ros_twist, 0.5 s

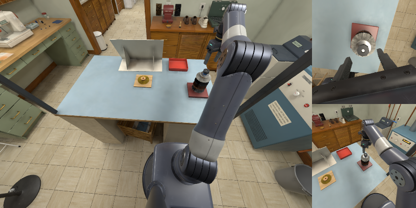R 608 -138 1111, -1 0 -100, 42 -91 -1, 66. Base. Head 4 56. Camera 12 158 1492, 56 4 -83, 7 -100 0

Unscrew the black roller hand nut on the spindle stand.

twist: {linear: {x: -0.015, y: 0.005, z: -0.090}, angular: {x: 0.00, y: 0.00, z: -0.09}}
gripper: {position: 0.053}
cmd_vel: {linear: {x: 0.000, y: 0.000}, angular: {z: 0.000}}
head: {pan: 0.00, tilt: 0.00}
